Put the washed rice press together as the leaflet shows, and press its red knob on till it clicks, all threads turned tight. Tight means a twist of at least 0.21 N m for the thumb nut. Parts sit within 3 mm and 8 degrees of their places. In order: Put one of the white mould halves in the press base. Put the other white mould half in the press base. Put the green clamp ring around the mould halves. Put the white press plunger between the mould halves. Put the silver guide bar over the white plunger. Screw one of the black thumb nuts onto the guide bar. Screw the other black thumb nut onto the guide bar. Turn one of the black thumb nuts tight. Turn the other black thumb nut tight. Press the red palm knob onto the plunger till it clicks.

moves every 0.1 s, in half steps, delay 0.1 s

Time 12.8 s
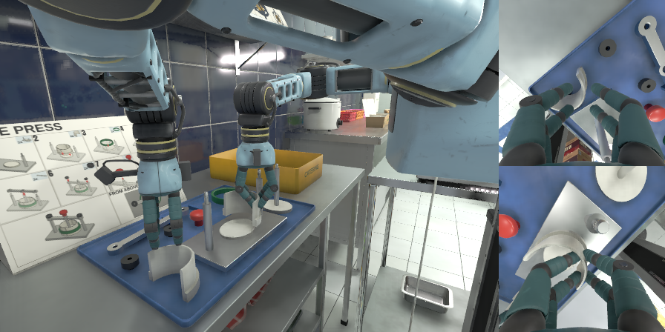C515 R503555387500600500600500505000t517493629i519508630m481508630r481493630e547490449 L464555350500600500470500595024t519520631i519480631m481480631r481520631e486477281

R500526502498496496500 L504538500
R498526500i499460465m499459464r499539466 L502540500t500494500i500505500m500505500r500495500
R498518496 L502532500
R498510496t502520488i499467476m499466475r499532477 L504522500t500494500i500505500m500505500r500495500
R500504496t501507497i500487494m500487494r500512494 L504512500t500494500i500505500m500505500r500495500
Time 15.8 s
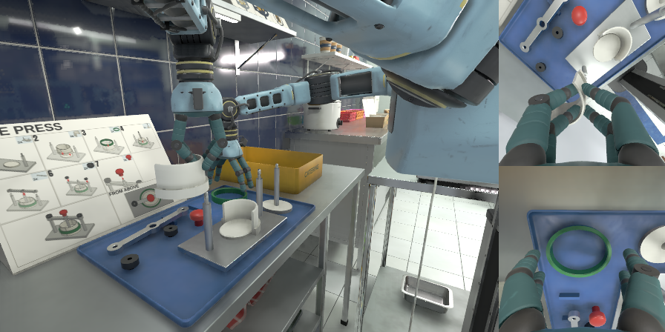C515 R483563440500600500583499444112t518434631i519566631m481566631r481434631e556494460 L479526362499600500599501516000t519506630i519490631m481491630r481507630e486469285

L536498524500608500500
L535498526500608500500
L535498526500608500500
L537500526500608500500e491498529
L537500526500608500500e491500529
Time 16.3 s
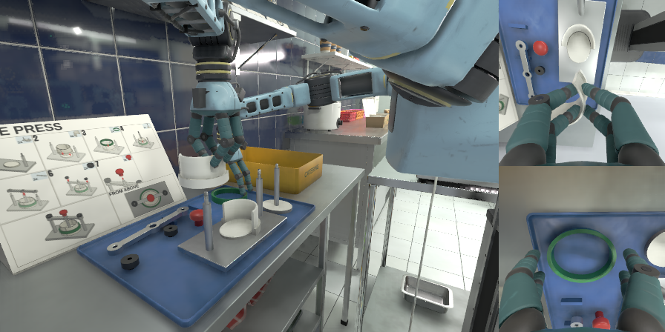C515 R483565441500600500582500443112t518434631i519566631m481566631r481434631e556495460 L486526367500600500582500443000t519506630i519490631m481491630r481507630e484468290

L536506524500604500500t499472481r500461465e491502527
L528532519500584500500e489512525
L521562512500560500500e488524519
L511586507e488530519
L508596503
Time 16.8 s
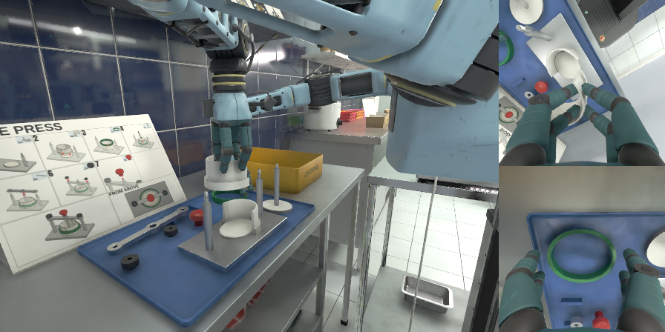C515 R483565441500600500582500443112t518434631i519566631m481566631r481434631e556495460 L492532371500600500535500406000t519506630i519490631m481491630r481507630e483470295

L504596500500504500500
L504594498
L502582498
L502566498502500500500
L502540498
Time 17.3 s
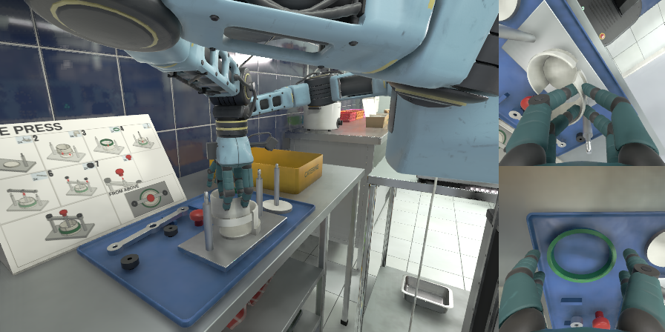C515 R483565440500600500582500443112t518434631i519566631m481566631r481434631e556495460 L492551372500600499531499405000t519506630i519490631m481491630r481507630e480477298

hold
hold
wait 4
R502498498 L500500500
hold
Lt499473482i500543463
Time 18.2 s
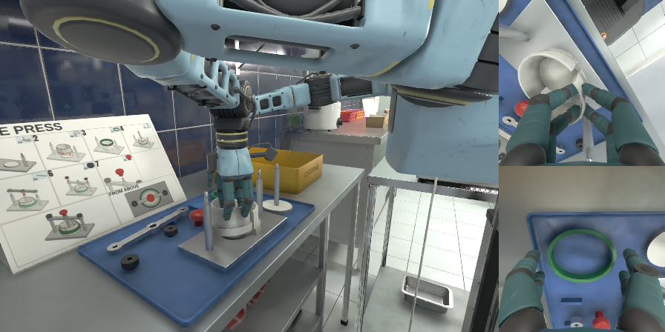C515 R483565440500600500582500443112t518434631i519566631m481566631r481434631e556495460 L492555371500600500531500405000t519506630i519490631m481491630r481507630e480479299

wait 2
R502510500 L506508501502504500500
R500522500 L508518503506506501500
R502532498 L509526505506506501500
R502534498t500505500i500495500m500495500r500505500 L509526507506506501500
R502528500 L509518507
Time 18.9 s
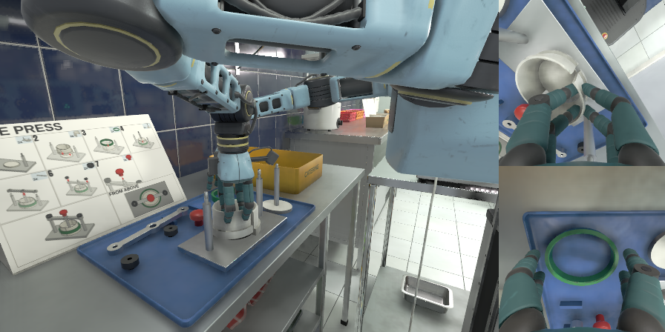C515 R483568440500600500582500443112t518434631i519566631m481566631r481434631e555497459 L492558372500600502529502404000t519506630i519490631m481491630r481507630e480481299

R502520500t500504500r500505500 L508510505t499479488i500536475m500534476r500468476
R502512500t500501500i500499500m500499500r500501500 Lt500492497i500514494m500513494r500488494
Rt500515504i500476505m500477505r500523505 L504502502t500501500i500499500m500499500r500501500
Rt500531505i500453503m500454503r500546503 Lt500503500i500497500m500497500r500503500
Rt500542502i500437496m500438496r500561496 Lt500505500i500495500m500495500r500504500
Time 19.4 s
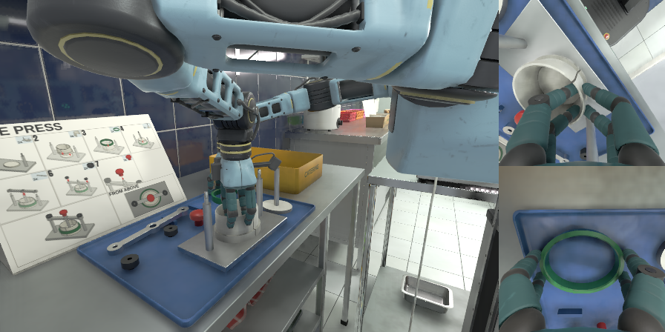C515 R483571440500600500582500443109t519438631i519563631m481561631r481439631e555498458 L494560373500600504527504404003t519508631i519488631m481490631r481509631e479482300

Rr500560495 L502500500t500517500i500485499m500485500r500516500
R504506502498502500500i500438495 L502494500t500509500i500492499m500491500r500509500
R504504502 L502476500t500507500i500495500m500494500r500508500
R504500500 L500452500500496502500i500501500r500502500e504472496
R504488500500500500500 L495418493500474500500
